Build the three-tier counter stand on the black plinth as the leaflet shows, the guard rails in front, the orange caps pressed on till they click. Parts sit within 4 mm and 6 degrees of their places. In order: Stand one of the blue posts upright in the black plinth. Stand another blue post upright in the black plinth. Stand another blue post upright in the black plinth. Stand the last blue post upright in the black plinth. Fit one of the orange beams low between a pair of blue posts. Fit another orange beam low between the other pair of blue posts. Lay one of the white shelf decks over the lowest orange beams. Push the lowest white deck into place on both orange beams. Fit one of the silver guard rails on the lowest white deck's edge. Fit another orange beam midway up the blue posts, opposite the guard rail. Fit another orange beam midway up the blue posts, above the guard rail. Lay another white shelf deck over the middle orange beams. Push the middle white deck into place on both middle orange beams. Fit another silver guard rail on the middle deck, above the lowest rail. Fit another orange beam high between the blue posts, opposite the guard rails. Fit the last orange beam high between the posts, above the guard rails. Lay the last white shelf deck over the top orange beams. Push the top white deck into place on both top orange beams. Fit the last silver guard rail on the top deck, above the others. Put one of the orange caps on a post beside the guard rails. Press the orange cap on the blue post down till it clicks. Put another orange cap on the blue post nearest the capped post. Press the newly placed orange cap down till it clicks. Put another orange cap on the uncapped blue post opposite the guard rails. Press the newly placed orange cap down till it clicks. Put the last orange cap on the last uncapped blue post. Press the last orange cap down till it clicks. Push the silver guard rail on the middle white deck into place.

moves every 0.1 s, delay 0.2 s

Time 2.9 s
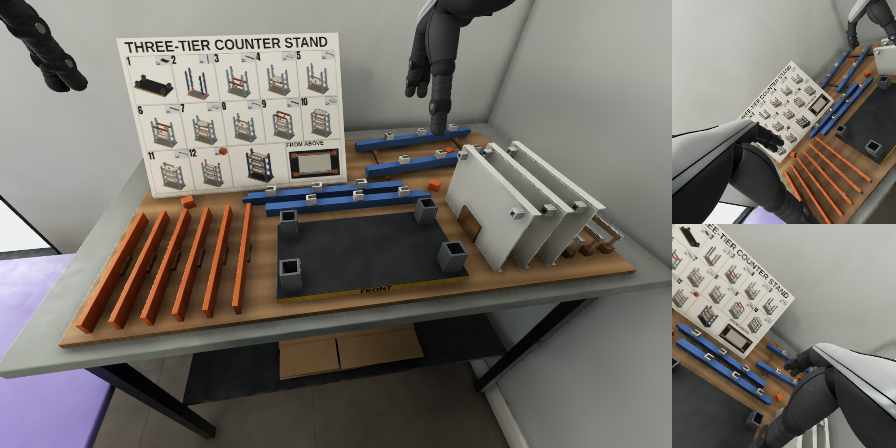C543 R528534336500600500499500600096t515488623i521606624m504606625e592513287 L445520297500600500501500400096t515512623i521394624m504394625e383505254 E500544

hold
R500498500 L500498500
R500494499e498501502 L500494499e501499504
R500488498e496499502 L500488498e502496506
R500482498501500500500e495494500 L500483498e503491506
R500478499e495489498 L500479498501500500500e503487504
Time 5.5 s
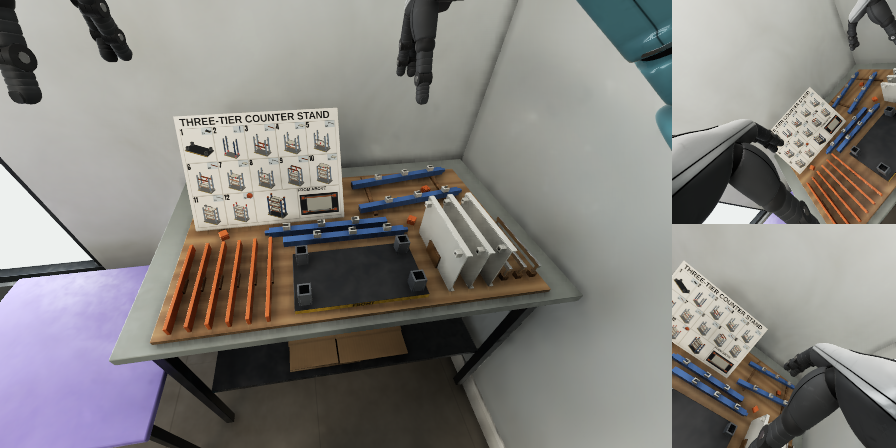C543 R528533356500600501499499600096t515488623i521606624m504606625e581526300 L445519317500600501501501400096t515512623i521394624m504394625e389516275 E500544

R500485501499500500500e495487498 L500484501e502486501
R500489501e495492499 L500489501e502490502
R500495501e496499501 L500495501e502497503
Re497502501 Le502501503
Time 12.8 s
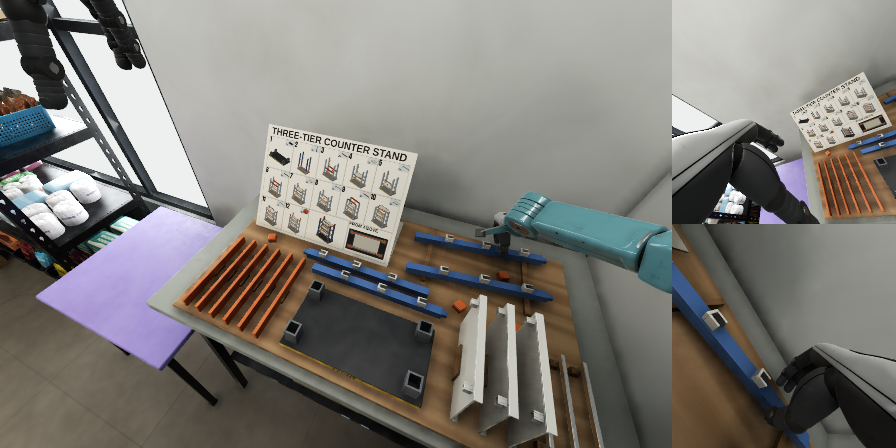C543 R611642373524597493527500596034t515522624i521571625m504572625e605565288 L445521320500600500501500400096t515512623i521394624m504394625e391519280 E500544

hold
hold
hold
Rt501510501i501494501m499494502
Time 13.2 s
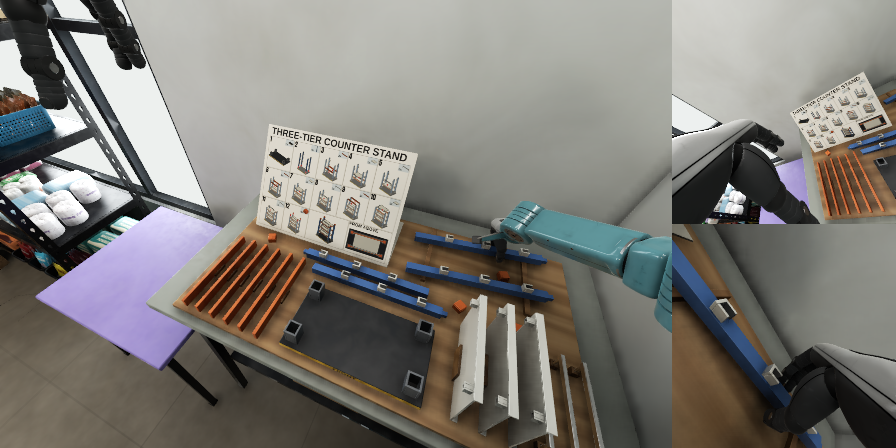C543 R611646373524597494527500596036t515521625i521572625m504572625e603567288 L445521320500600500501500400096t515512623i521394624m504394625e391519280 E500544

Rt503520496i501488497m500489496
Rt503523493i501488497m501489496
Rt504523491i500488496m501489495
Rt503522490i500488496m501489495
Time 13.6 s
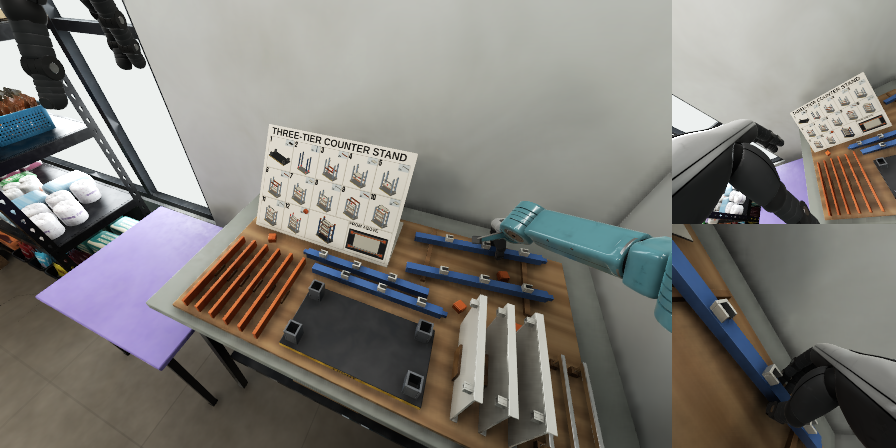C543 R611646373524597494527500596017t516533624i522564624m504564624e603567288 L445521320500600500501500400096t515512623i521394624m504394625e391519280 E500544

Rt502522490
Rt501522490i500488496
hold
hold
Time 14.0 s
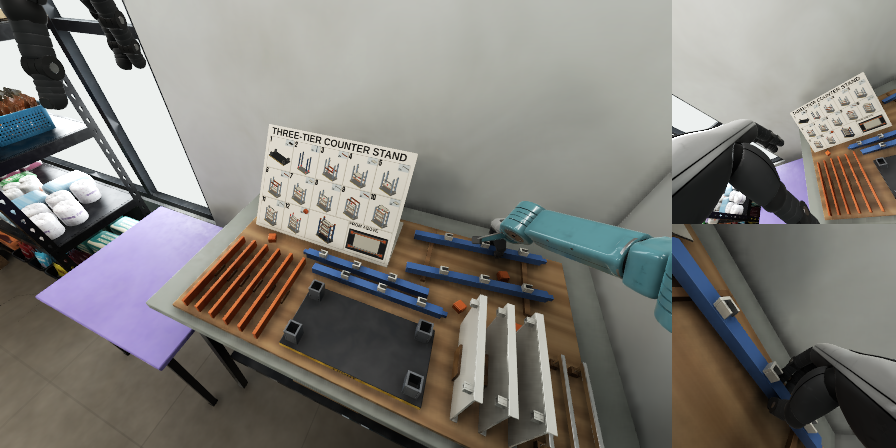C543 R611646373524597494527500596014t518535622i524564624m505564623e603567288 L445521320500600500501500400096t515512623i521394624m504394625e391519280 E500544

R499493500
R499486500
R500477501
R501469501
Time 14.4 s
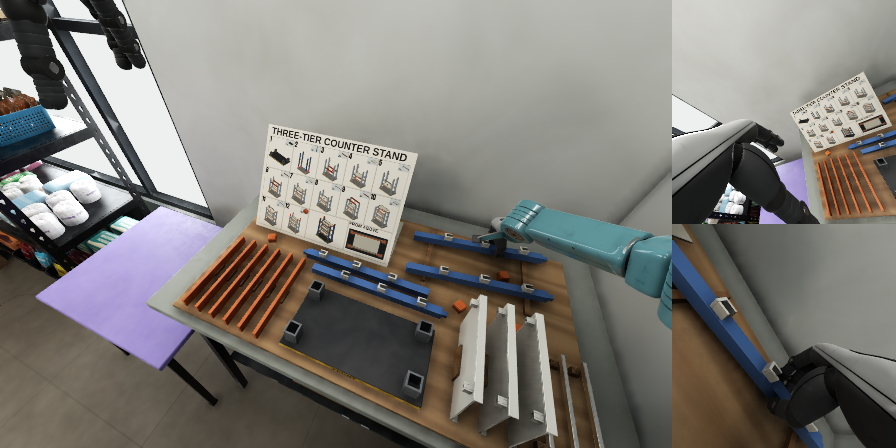C543 R611644373524597494527500596014t518535622i525564624m505564623e604566288 L445521320500600500501500400096t515512623i521394624m504394625e391519280 E500544

R500459502
R501450503e513474497
R502443505e510471499
R502439508500499501500e507472499
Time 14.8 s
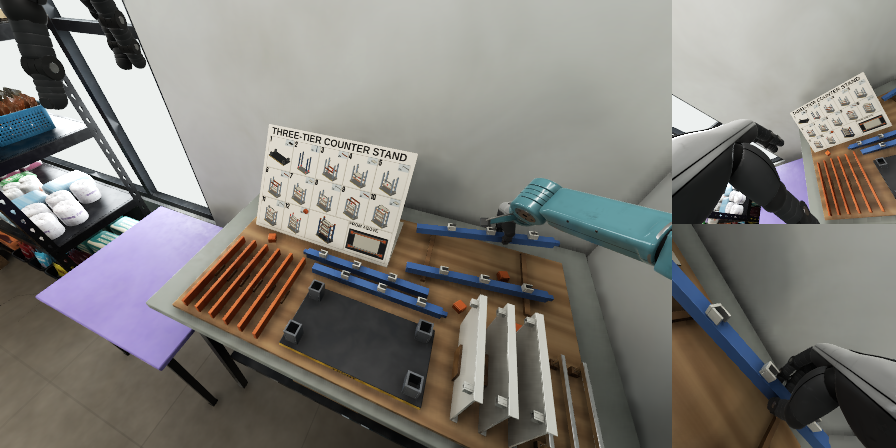C543 R611630374524597494527500596014t518534623i526564624m505563623e608560286 L445521320500600500501500400096t515512623i521394624m504394625e391519280 E500544

R502437512502497501500e504475500
R500438515504495501500e502477500
R497439518506493502500e500479501
R492441520508491502500e499481500
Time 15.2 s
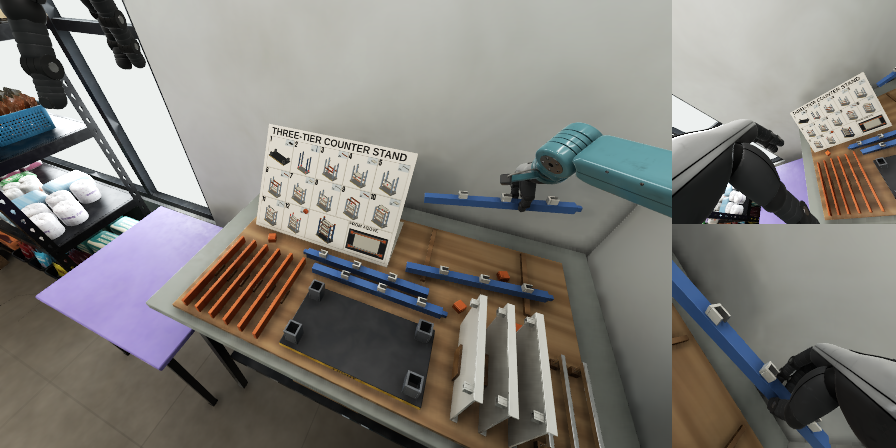C543 R612601379523597497523497597014t518534623i526564624m505563623e612546286 L445521320500600500501500400096t515512623i521394624m504394625e391519280 E500544

R482445520511488501500e499484501
R472449519514485499500e501486498
R461457515516482497500
R452464510517480494500
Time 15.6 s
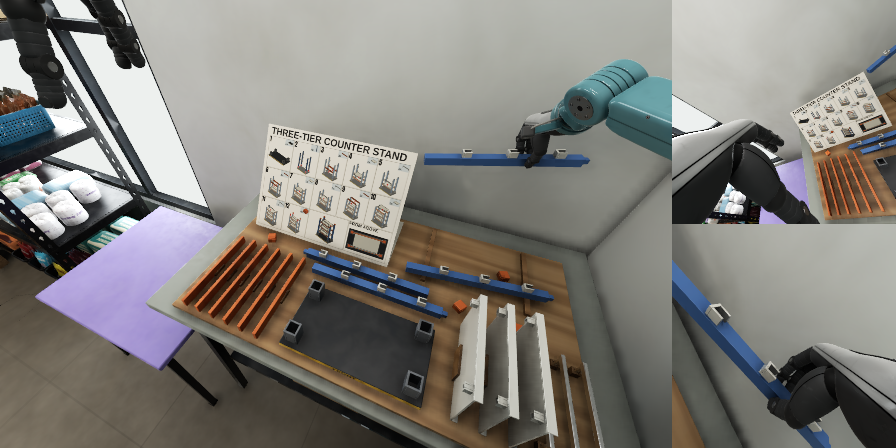C543 R606580387521597513509485598014t518534623i526564624m505564623e612540286 L445521320500600500501500400096t515512623i521394624m504394625e391519280 E500544

R445473504517479491500
R442480498516478489500
R442485493515477488500
R443488489514476487500e502501498
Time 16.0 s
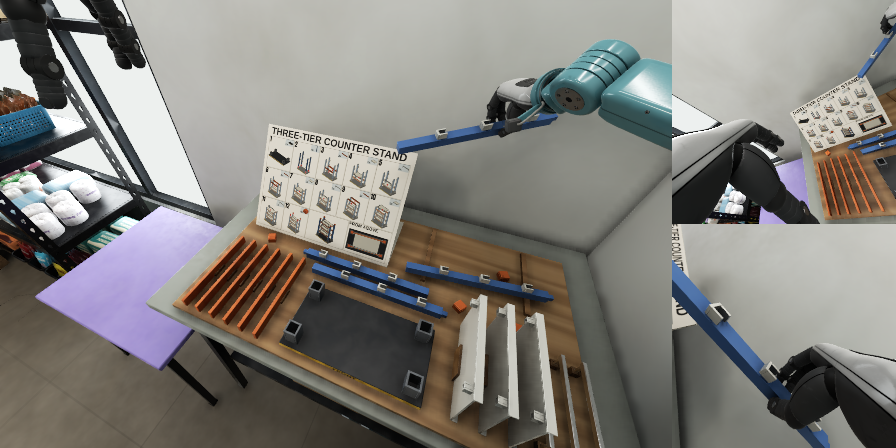C543 R585566391523588542478463590014t518534623i526563624m505564623e613538285 L445521320500600500501500400096t515512623i521394624m504394625e391519280 E500544

R445492486512476487500e501500499
R447494484511475487500
R449496482511474488500
R450496481511474490500
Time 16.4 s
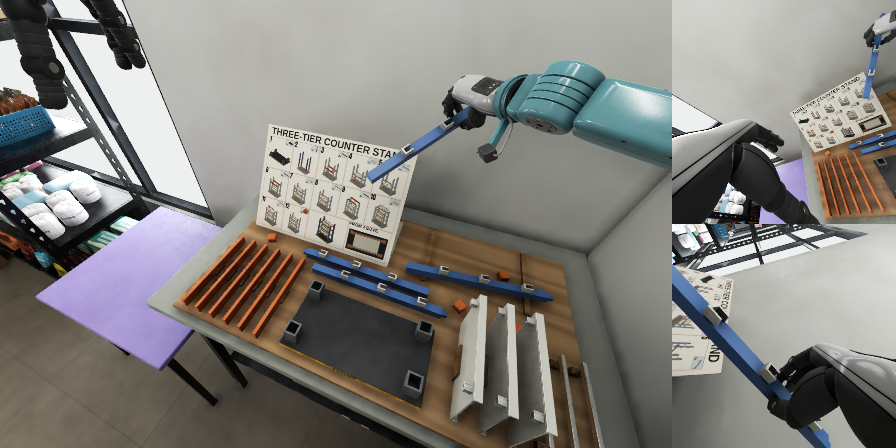C543 R561560387520573566442455568014t517534623i526563624m505564623e613538284 L445521320500600500501500400096t515512623i521394624m504394625e391519280 E500544

R453497479511474491500
R454498478511473493500
R456500476512473494500
R458501476513473496500
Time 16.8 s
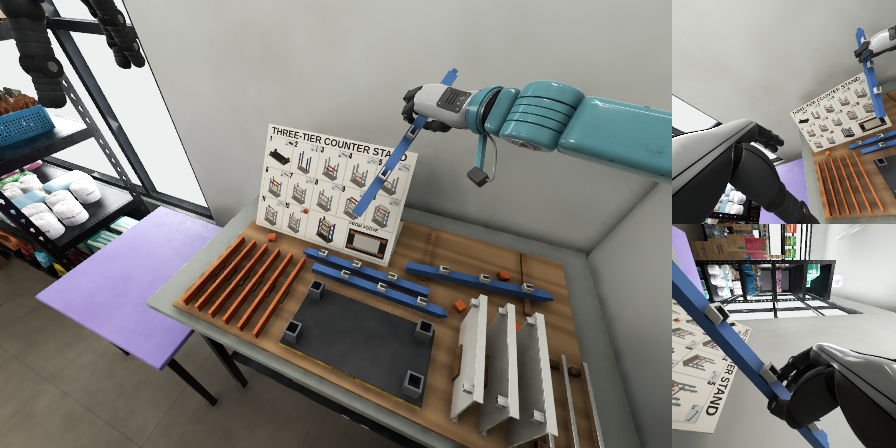C543 R540558379502558581415458532014t517534623i526563624m505564623e613539285 L445521320500600500501500400096t515512623i521394624m504394625e391519280 E500544

R460502475514473498500
R462503475515473499500
R464505474516474500500
R466505474517475501500
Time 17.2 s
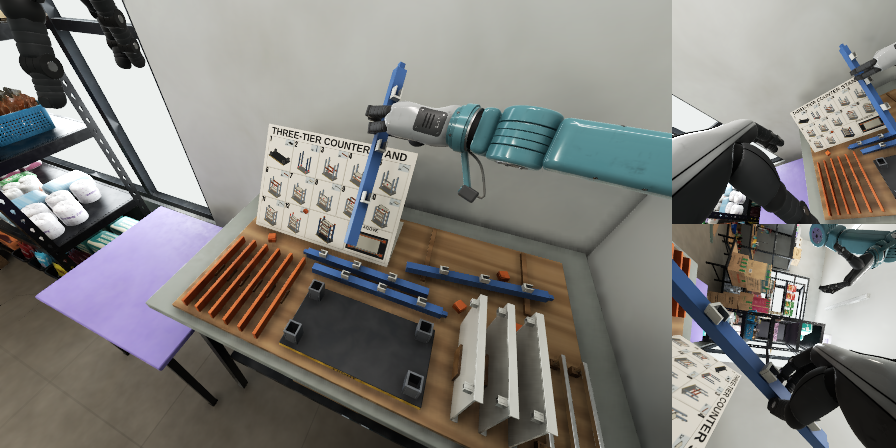C543 R521558369471541586409460488014t517534623i526563624m505564623e612540285 L445521320500600500501500400096t515512623i521394624m504394625e391519280 E500544

R468507474517476502500
R470509474518476503500
R472512473519477504500
R474516473520478505500
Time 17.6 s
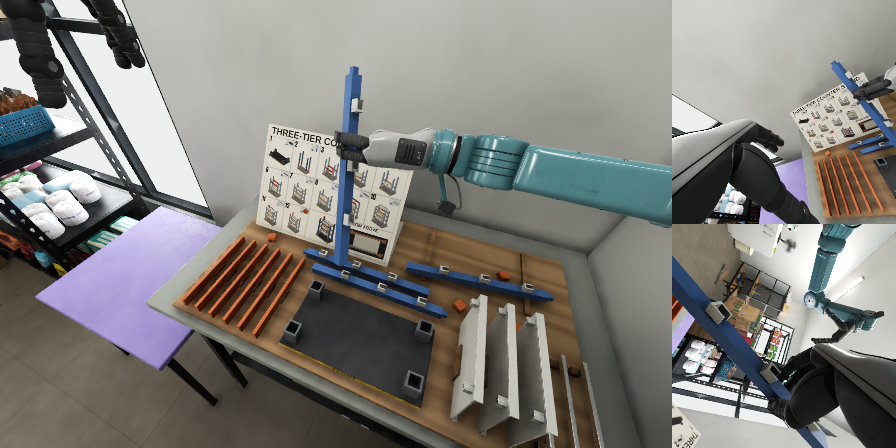C543 R506560358440520578421468448014t517534623i526563624m505564623e609546289 L445521320500600500501500400096t515512623i521394624m504394625e391519280 E500544

R477521473521479506500
R480527475522480506500
R486533481521482505500
R491536487518485505500
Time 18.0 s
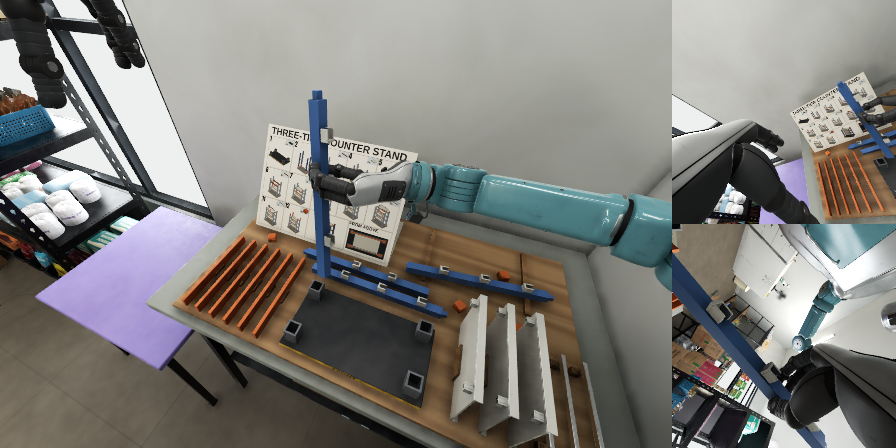C543 R494567346418493557445484418014t517534623i526563624m505564623e601556293 L445521320500600500501500400096t515512623i521394624m504394625e391519280 E500544

R496530493512489503500
R499521497508493502500
R500510499
hold
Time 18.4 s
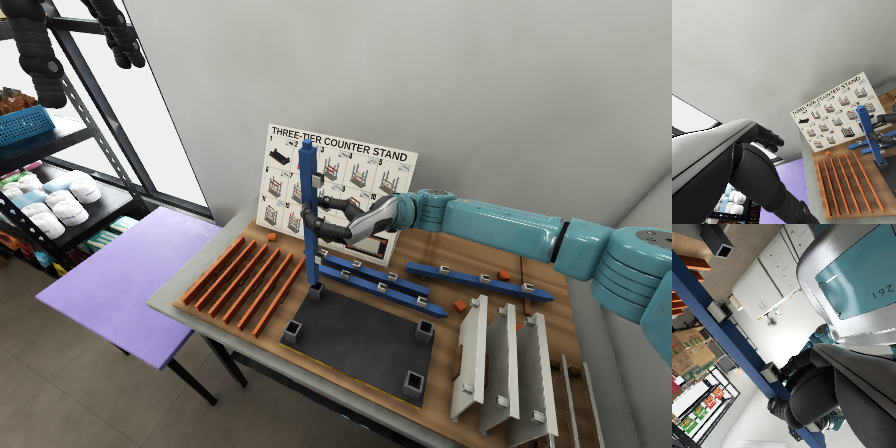C543 R491579340410477536463501407014t517534622i526563624m505564623e590567295 L445521320500600500501500400096t515512623i521394624m504394625e391519280 E500544

hold
hold
R500500500499500499500
hold
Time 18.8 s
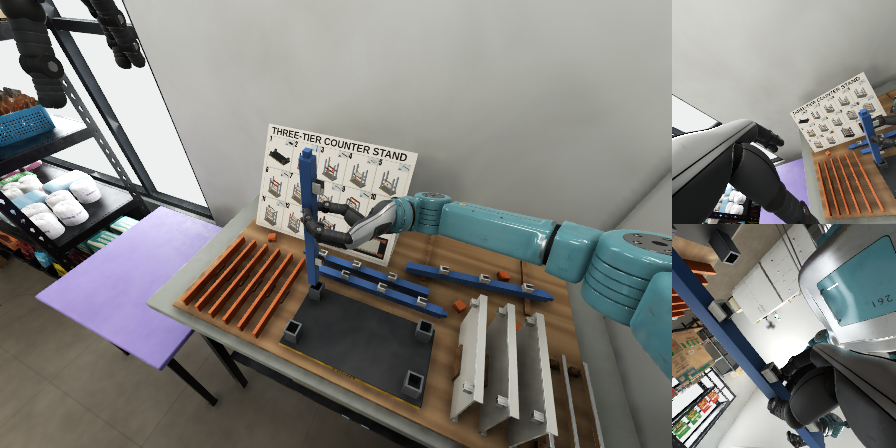C543 R491581340409476534464503407014t517534622i526563624m505564623e588568296 L445521320500600500501500400096t515512623i521394624m504394625e391519280 E500544

R500500501498500498500
R500501501498500498500
R499501501498500498500
R499501501498500499500
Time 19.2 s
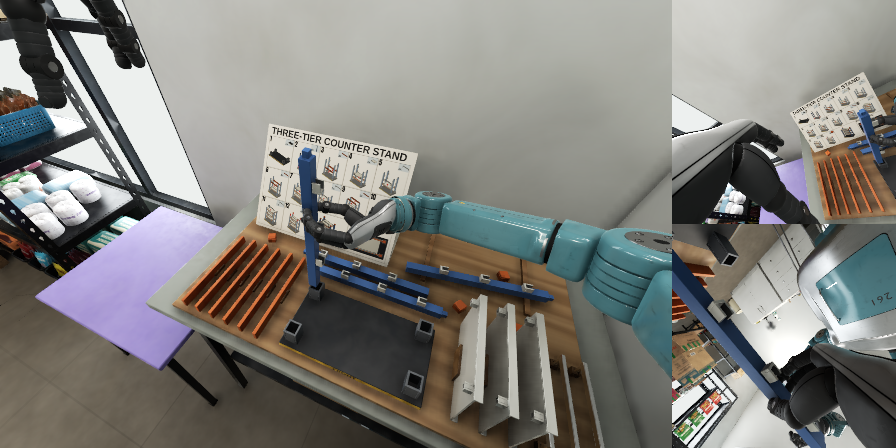C543 R491581340409478535464502407014t517534622i526563624m505564623e589568296 L445521320500600500501500400096t515512623i521394624m504394625e391519280 E500544

R500501500
R500502499
R500503500
R500503500
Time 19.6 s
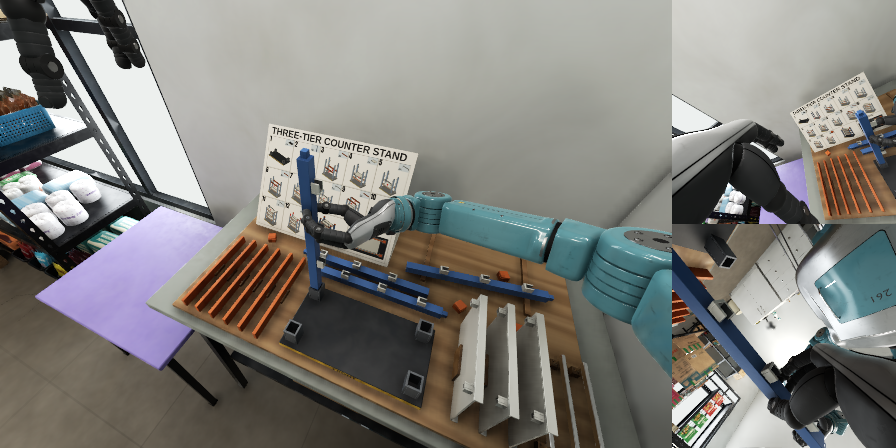C543 R491582340408480535464500407014t517534622i526563624m505564623e588567296 L445521320500600500501500400096t515512623i521394624m504394625e391519280 E500544

R500504500
R500505500500500499500
R500506500
R500506500
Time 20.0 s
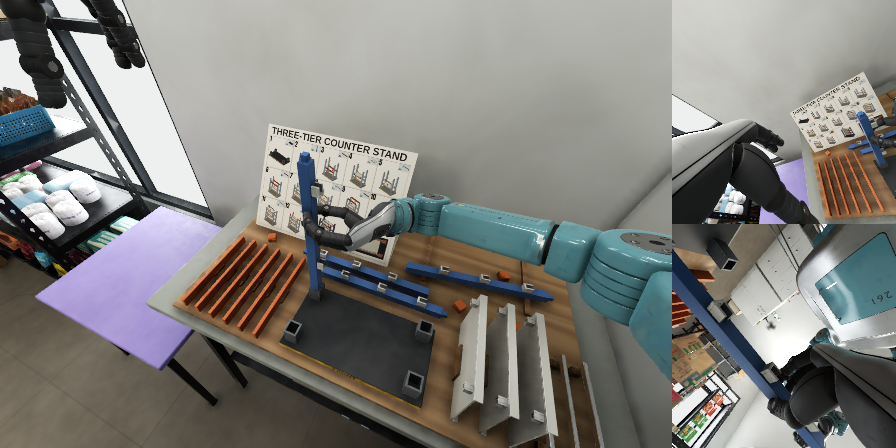C543 R491584340408480535464500407014t517534622i526563624m505564623e588568296 L445521320500600500501500400096t515512623i521394624m504394625e391519280 E500544

R500506500
R500506500
R500506500
R500505500
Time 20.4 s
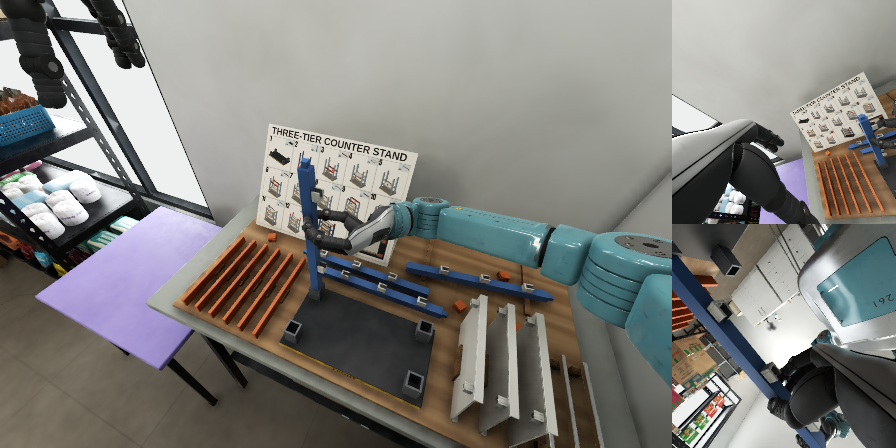C543 R491586340408481535464500407014t517534622i526563624m505564623e587569296 L445521320500600500501500400096t515512623i521394624m504394625e391519280 E500544

R500505500
R500505500
R500506500
R500506500
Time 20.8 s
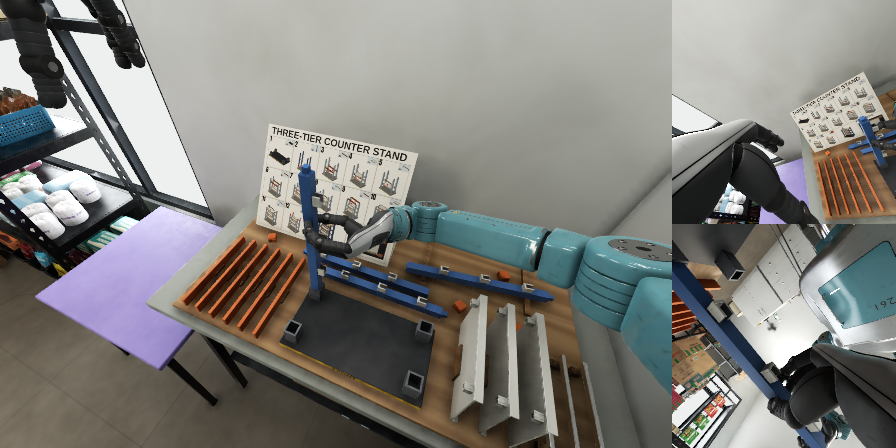C543 R491589340408481535464500407014t517534622i526563624m505564623e586571296 L445521320500600500501500400096t515512623i521394624m504394625e391519280 E500544

R500506500
R500505500
R500505500
R500505500
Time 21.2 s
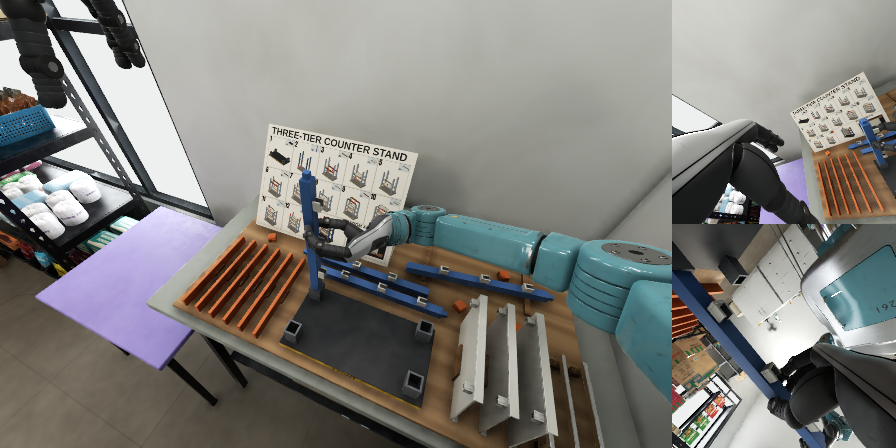C543 R491592340408481535464500407014t517534622i526563624m505564623e585572296 L445521320500600500501500400096t515512623i521394624m504394625e391519280 E500544

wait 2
Rt501518493i498491497m500492497
Rt500507498i499496499m500497499
Rt500499500i500501500m500501500
Rt500499500m500501500
Rt500499500i501502500m500502500
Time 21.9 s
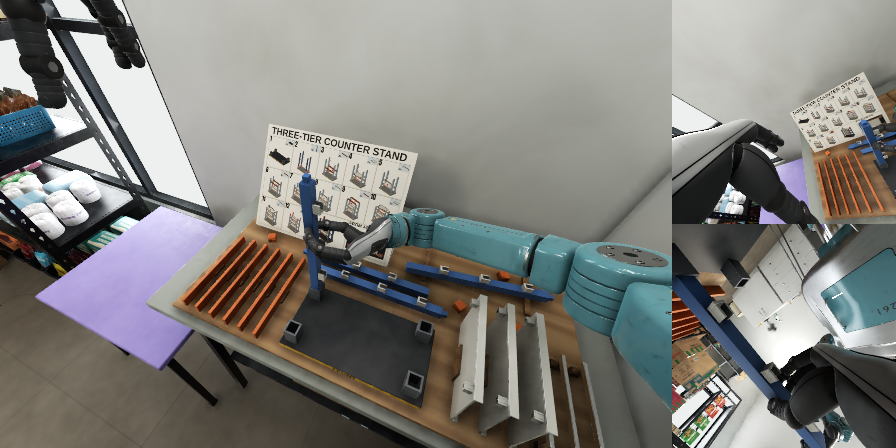C543 R491593340408481535464500407015t517534623i525564624m505564623e584573295 L445521320500600500501500400096t515512623i521394624m504394625e391519280 E500544

Rt500499500i501502500m500502500
Rt500494500i500505500m500505500
Rt499489501i498508501m500508501
Ri497506501m499506501
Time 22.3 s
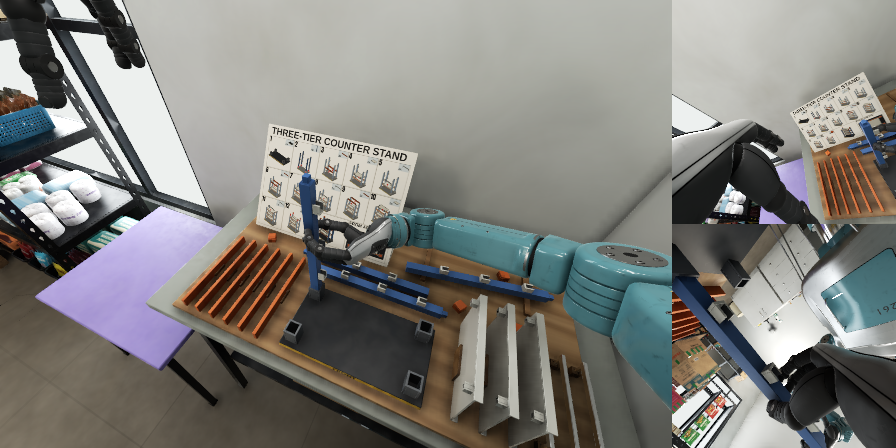C543 R491593340408481535464500407020t517531623i526566624m505567624e585573295 L445521320500600500501500400096t515512623i521394624m504394625e391519280 E500544

Rt499493501i496504501m499503501
Rm499501501
hold
Rt499499500i499500500
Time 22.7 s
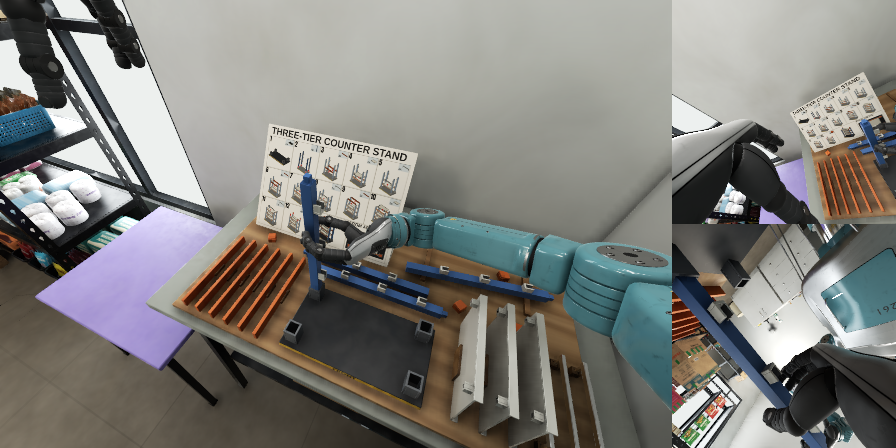C543 R491593340408481535464500407038t516521624i523574625m505574625e585573295 L445521320500600500501500400096t515512623i521394624m504394625e391519280 E500544

hold
R501500499
R505500498
R511501496
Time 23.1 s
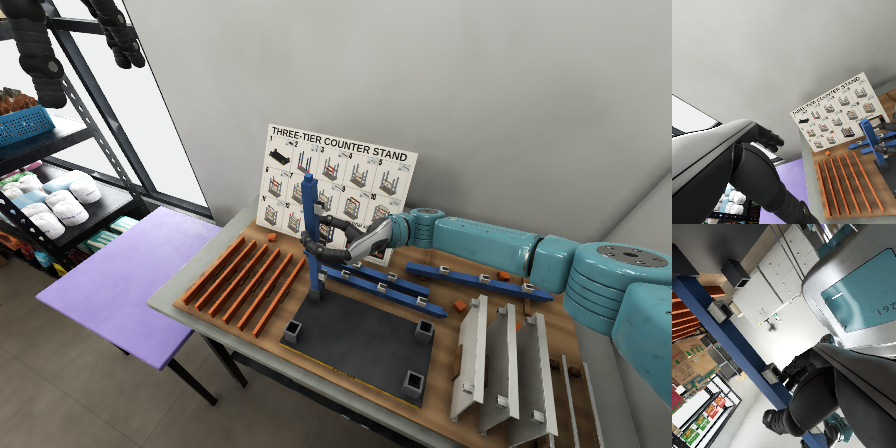C543 R491593340408481535464500407040t515520624i521574626m504574625e585573295 L445521320500600500501500400096t515512623i521394624m504394625e391519280 E500544

R519501493
R526501491
R532495496
R536487502e522487494
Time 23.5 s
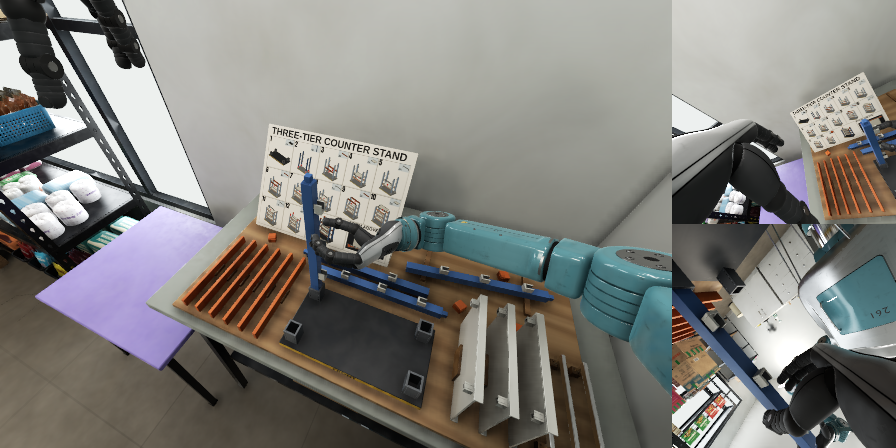C543 R497593338408481535464500407040t515520624i521574626m504574625e589573294 L445521320500600500501500400096t515512623i521394624m504394625e391519280 E500544

R542478509e521482495
R547474513e521481494
R551472515e519482494
R551472514e516483495
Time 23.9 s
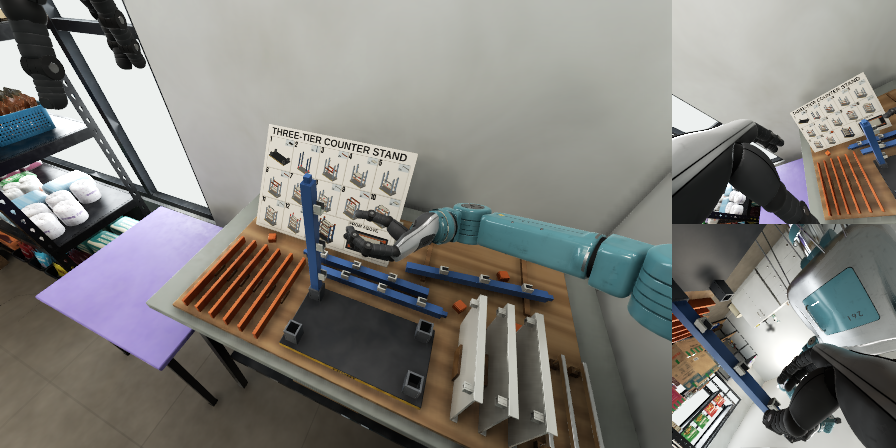C543 R516586340408481535464500407040t515520624i521574626m504574625e601566290 L445521320500600500501500400096t515512623i521394624m504394625e391519280 E500544

R546474512
R539479510
R528486508
R518491505
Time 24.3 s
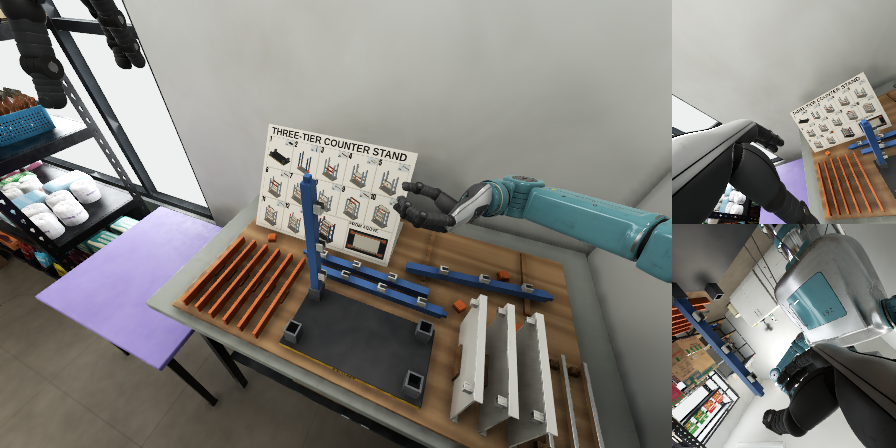C543 R533576345408481535464500407040t515519624i521574626m504574625e606561288 L445521320500600500501500400096t515512623i521394624m504394625e391519280 E500544

R508495503
R503498501
R500500500
hold
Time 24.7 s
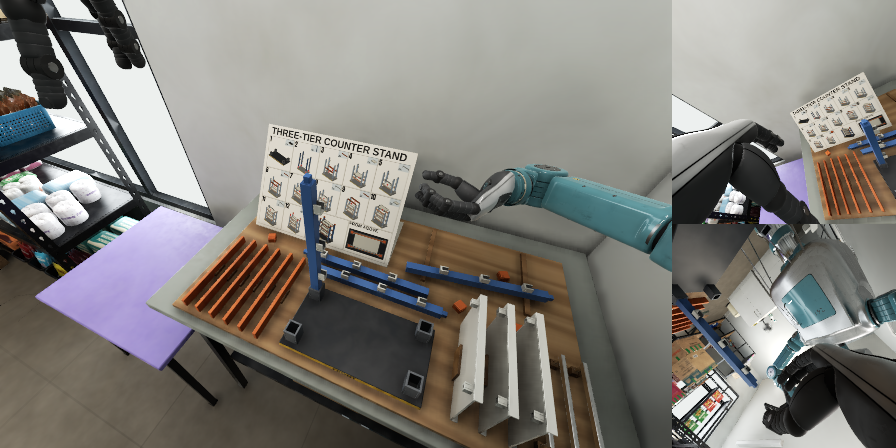C543 R540572347408481535464500407040t515519624i521574626m504574625e607559288 L445521320500600500501500400096t515512623i521394624m504394625e391519280 E500544

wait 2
B500502499
B502509494
B504519487
B507529481
B509538475
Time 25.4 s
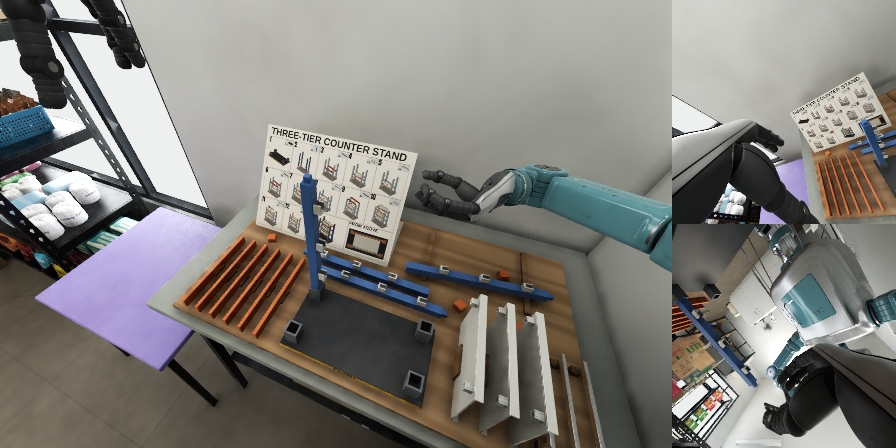C543 R540572347408481535464500407040t515519624i521574626m504574625e606559288 L445521320500600500501500400096t515512623i521394624m504394625e391519280 E500544

B511547469
B513553464
B514558461
B515562459
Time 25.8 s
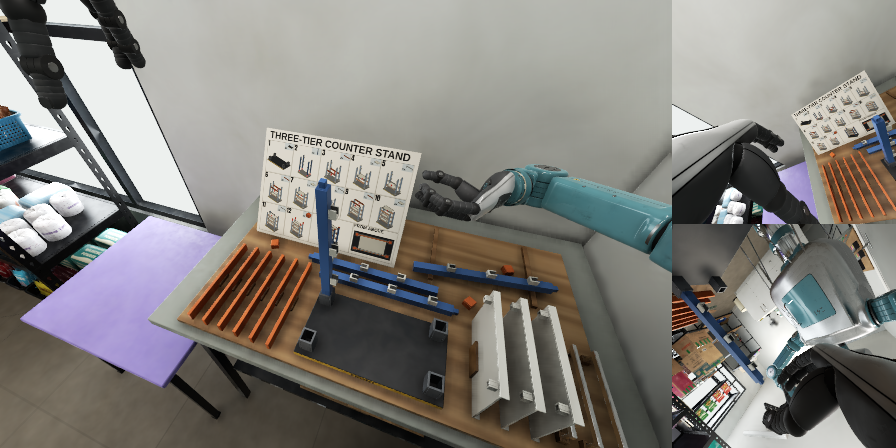C543 R540572347408481535464500407040t515519624i521574626m504574625e607559288 L445521320500600500501500400096t515512623i521394624m504394625e391519280 E500544

B516564458
B517564457
B516562458
B515559460
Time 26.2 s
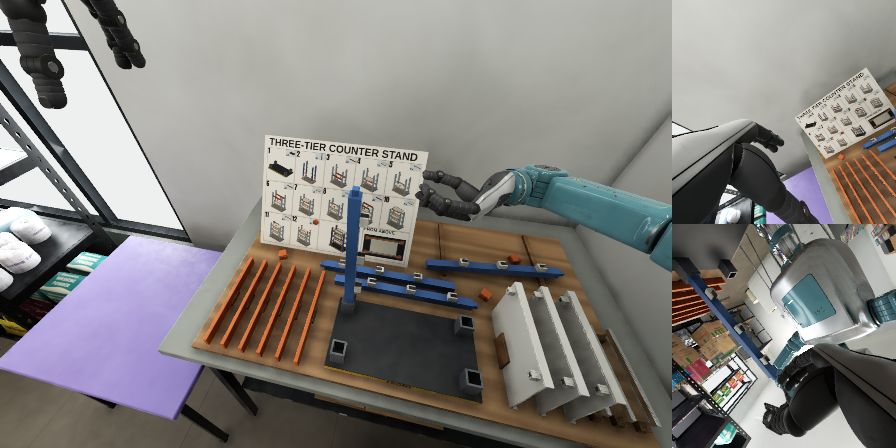C543 R540572347408481535464500407040t515519624i521574626m504574625e607559288 L445521320500600500501500400096t515512623i521394624m504394625e391519280 E500544

B514555463
B512549467
B510542472
B507533478
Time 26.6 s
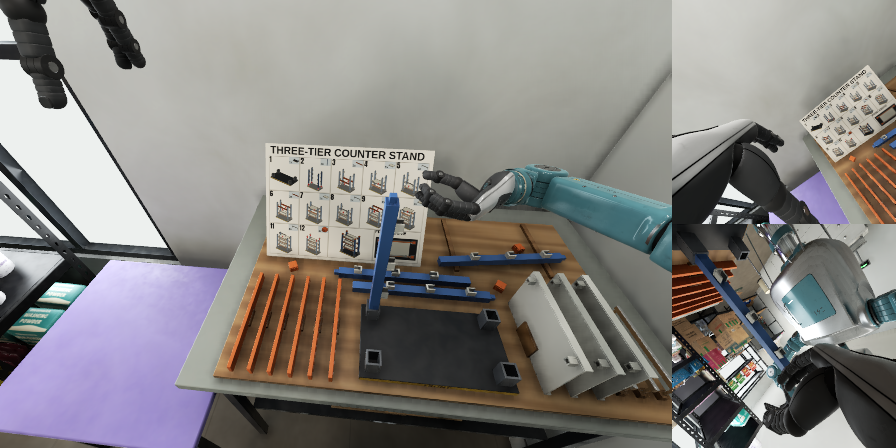C543 R540572347408481535464500407040t515519624i521574626m504574625e607559288 L445521320500600500501500400096t515512623i521394624m504394625e391519280 E500544

B505523484
B503513491
hold
hold
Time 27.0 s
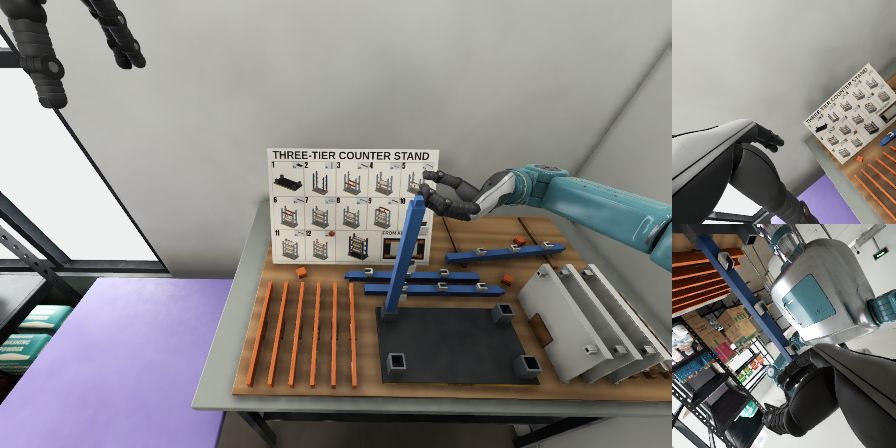C543 R540572347408481535464500407040t515519624i521574626m504574625e608559288 L445521320501600500501500400096t515512623i521394624m504394625e392519280 E500544

hold
hold
hold
hold
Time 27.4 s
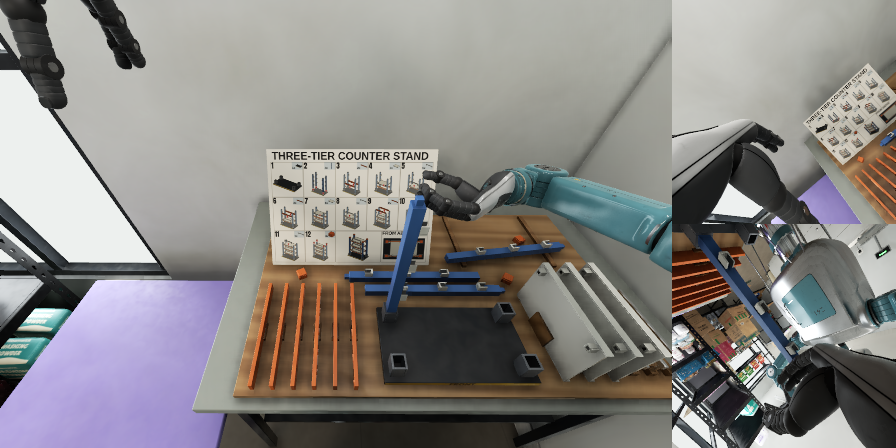C543 R540572347408481535464500407040t515519624i521574626m504574625e607559288 L445521320500600500501500400096t515512623i521394624m504394625e391519280 E500544

hold
hold
E487495
E464487
E443480
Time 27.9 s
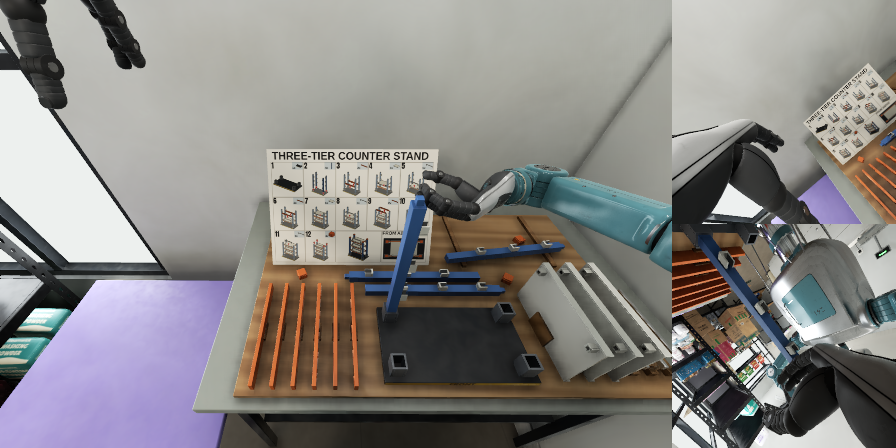C543 R540572347408481535464500407040t515519624i521574626m504574625e607559288 L445521320500600500501500400096t515512623i521394624m504394625e391519280 E500544

E439478
E457484
hold
hold
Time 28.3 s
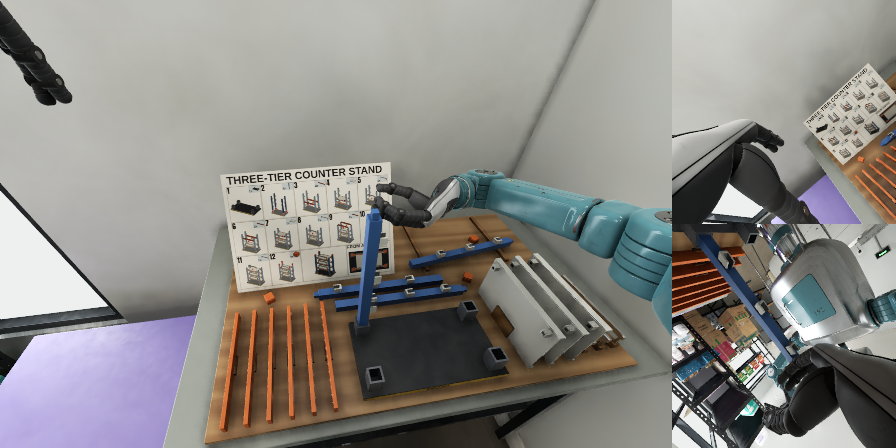C539 R513574352403481514486500401040t515519624i521574626m504574625e592561309 L426523305500600500523500403096t515512623i521394624m504394625e383521254 E487539

hold
hold
hold
hold
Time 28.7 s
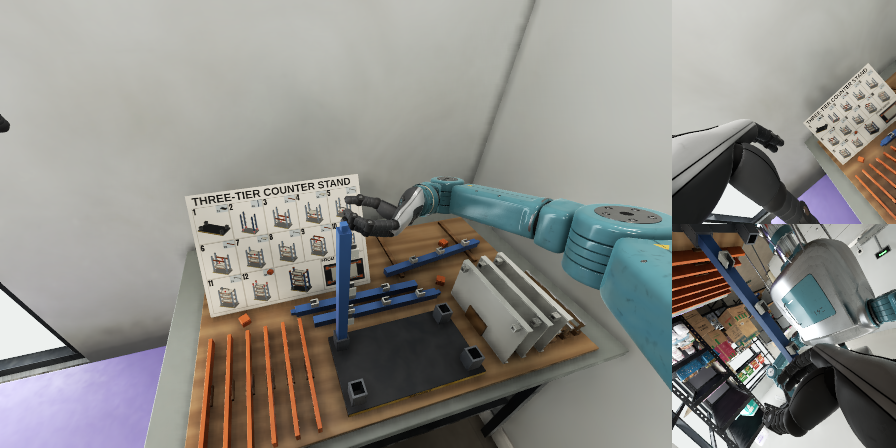C537 R507575352402481509490500400040t515519624i521574626m504574625e588561313 L423523301500600500528500404096t515512623i521394624m504394625e382522248 E484538

R499498500499503500500t500502500i500498500m500498500
R498496499498507500500t500506499i500496499
R494492500496513501500t500502500i500499500m500499500
R489491502494518502500
R485493506492523502500
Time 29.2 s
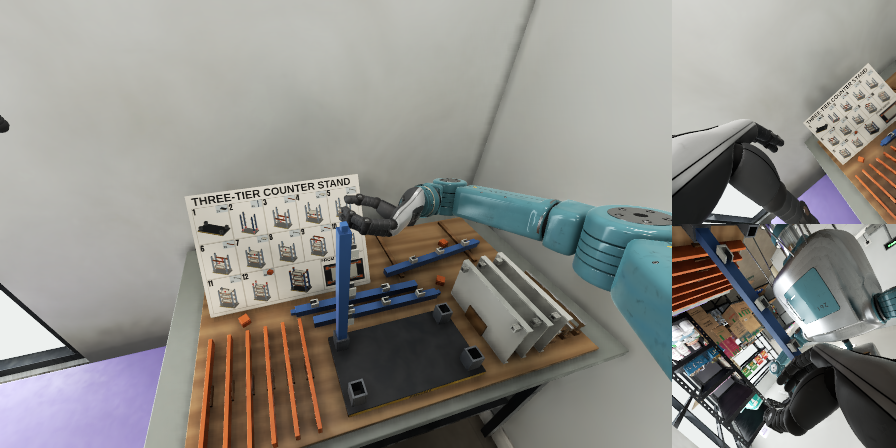C537 R507573353403481517483498401034t515523624i521571625m504572625e591561312 L423523301500600500528500404096t515512623i521394624m504394625e382521248 E484538

R484497510490526503500
R488502514489528504500
R494508517489528504500
R499513520488527504500
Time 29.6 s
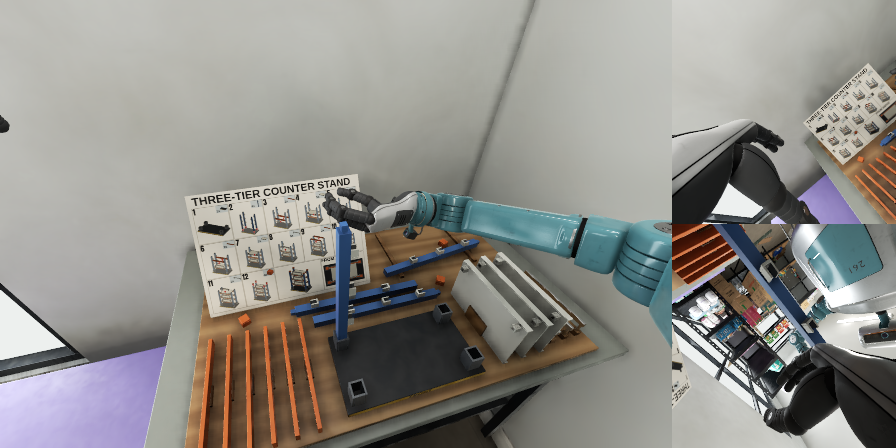C537 R501571357415482550452485414036t515522624i521573626m504572625e600562306 L423523301500600500528500404096t515512623i521394624m504394625e382522248 E484538

R503516522487526504500e503525487
R507519523486526505500e499532485
R511522524485525506500
R515525525484525506500
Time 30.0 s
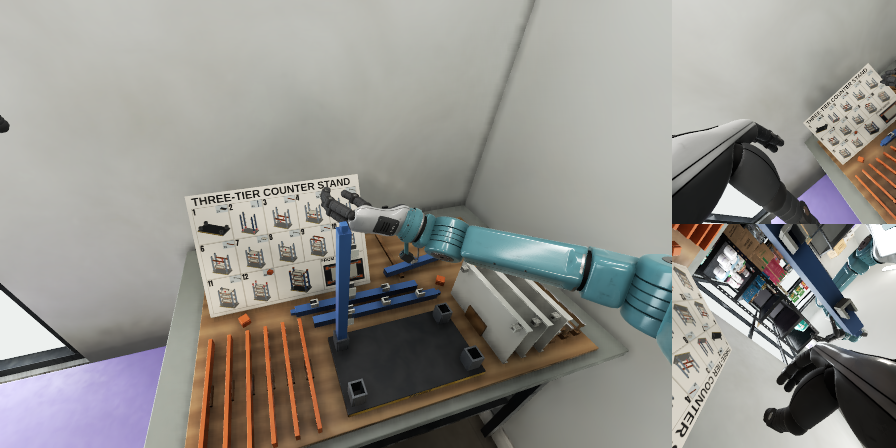C537 R502577367442490581425468442036t515522624i521573626m504572625e604571300 L423524301500600500528500404096t515512623i521394624m504394625e382522248 E484538

R519526527483524506500
R522526526484521505500
R524525524485518505500
R528527524484518506500
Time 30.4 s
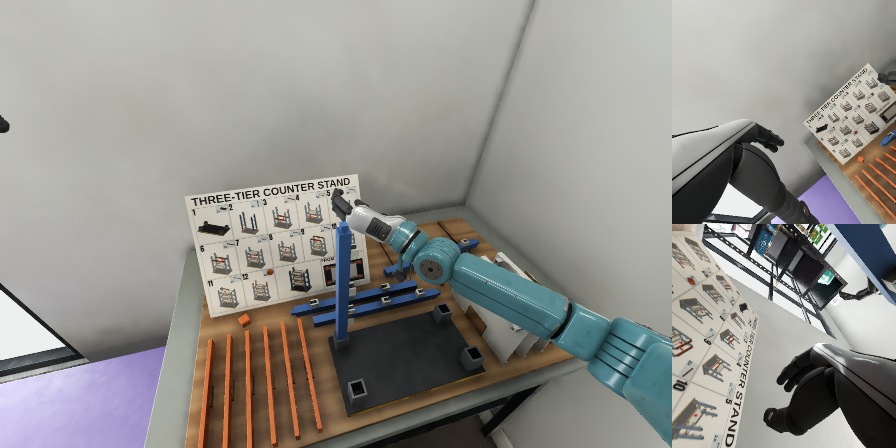C537 R509587378473508596414453480036t515522624i521573626m504572625e598591291 L423524301500600500528500404096t515512623i521394624m504394625e381522248 E484538

R534532527480520506500
R538536528477520507500e435523485
R539537526475518507500e461507500
R540535524475517508500e483497511
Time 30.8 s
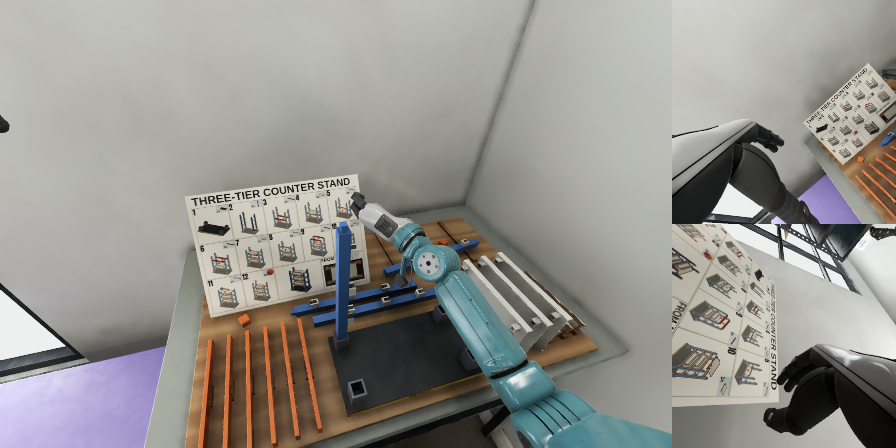C537 R522599389496531595418445515036t515522624i521573626m504572625e575612277 L423524301500600500528500404096t515512623i521394624m504394625e382522248 E484538

R541532521475516508500e496492516
R540530518474514508500e506488520
R540528515474513508500e507486523
R538526511474512508500
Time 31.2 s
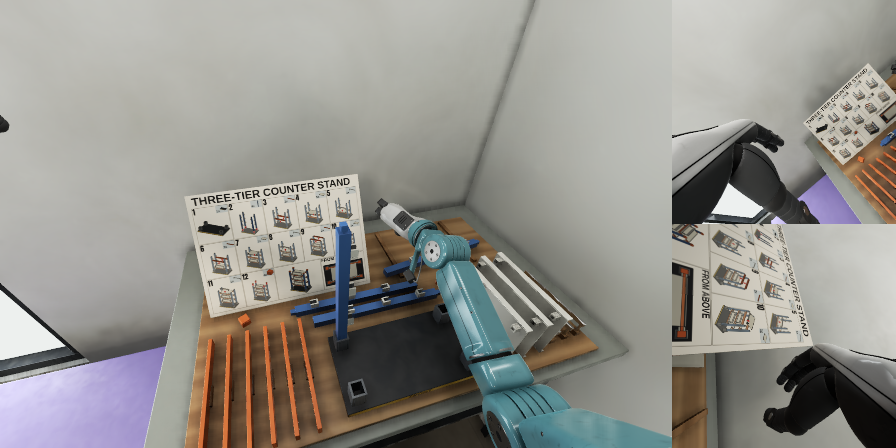C537 R539615397511564576431449552036t515522624i521573626m504572625e565612280 L423523301500600500528500404096t515512623i521394624m504394625e382521248 E484538

R535524506473511508500
R531523500473509509500
R528522495473509509500
R522522490475508508500
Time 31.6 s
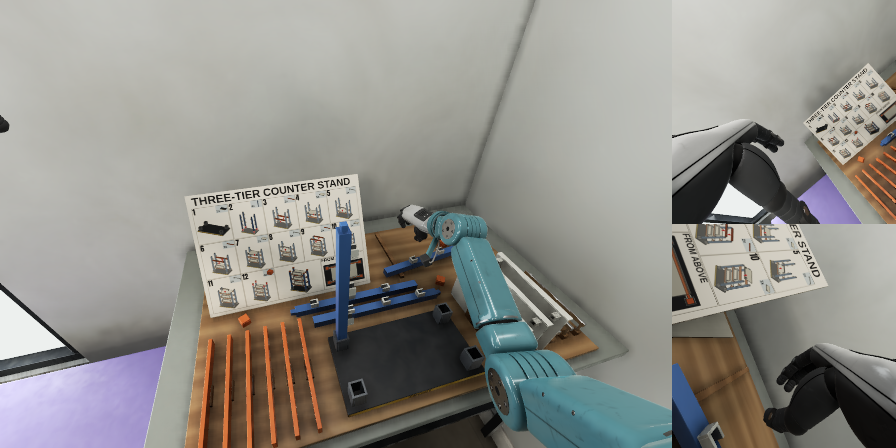C537 R555627400512589544447468579036t515522624i521573626m504572625e568606290 L423523301500600500528500404096t515512623i521394624m504394625e382521248 E484538

R515522488477507507500
R508521489481505506500
R503516494487503505500
R501511498493501503500
